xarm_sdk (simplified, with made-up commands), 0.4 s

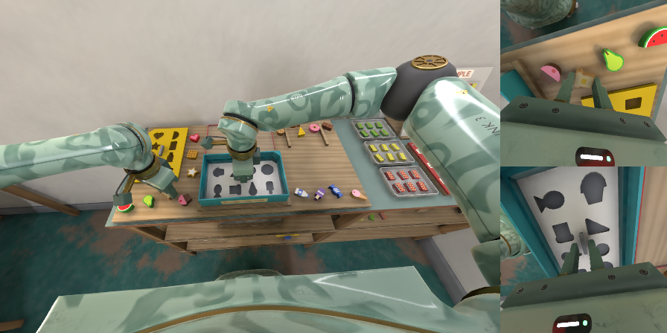R 419 -3 55, 2 0 -100, 100 0 2, 19. L 392 225 34, -1 0 -100, 47 88 0, 33. Base. Camera 159 -5 488, 56 -4 -83, -7 -100 0
right.set_servo_cartesian([419.1, -3.0, 54.9, 179.1, -0.2, 89.7])
right.set_gripper_position(146)
left.set_servo_cartesian([392.4, 224.9, 34.1, -179.9, -0.3, 152.0])
left.set_gripper_position(256)
base.move(0.0, 0.0, 0.0)

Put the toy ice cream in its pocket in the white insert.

right.set_servo_cartesian([407.7, -58.8, 96.4, 179.6, -0.3, 86.0])
right.set_gripper_position(292)
left.set_servo_cartesian([392.0, 193.3, 81.8, -179.8, -0.3, 156.4])
left.set_gripper_position(218)
base.move(0.0, -0.1, 0.0)
